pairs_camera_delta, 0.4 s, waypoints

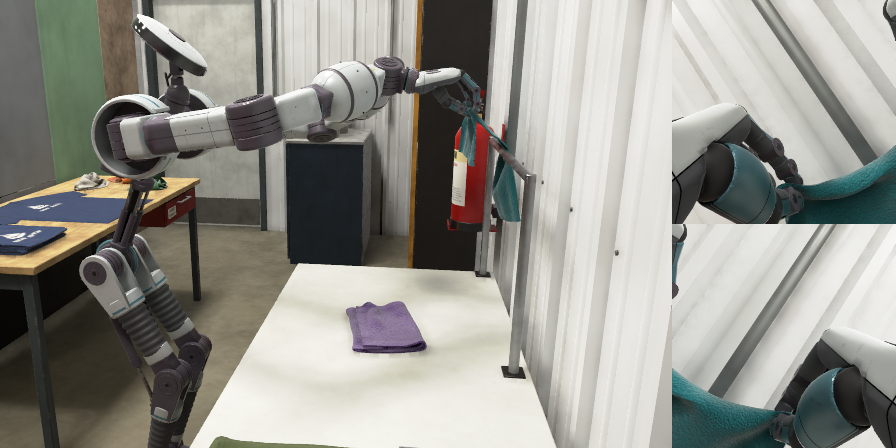R 371 -314 1657, 66 75 11, 74 -61 -27, 0, tips 23 50 152, 25 70 155, 6 65 153. L 396 -367 1848, 65 75 12, -75 61 27, 0, tips 30 -50 153, 37 -70 156, 6 -61 152. Base. Camera 1502, 0 -97 -26

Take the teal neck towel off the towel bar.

R: position x=-6 y=-7 z=-3 rotation rx=+0.0 ry=+0.2 rz=-0.4 thumb thumb_x=+3 thumb_y=+30 thumb_z=-14 index index_x=+3 index_y=-24 index_z=-10 middle middle_x=+1 middle_y=-8 middle_z=-4 | L: position x=-5 y=-6 z=+1 rotation rx=-0.1 ry=+0.1 rz=-0.3 thumb thumb_x=-4 thumb_y=-30 thumb_z=-14 index index_x=-9 index_y=+25 index_z=-11 middle middle_x=+0 middle_y=+4 middle_z=-2 | base forward=+0 left=+0 turn_left=+0.0
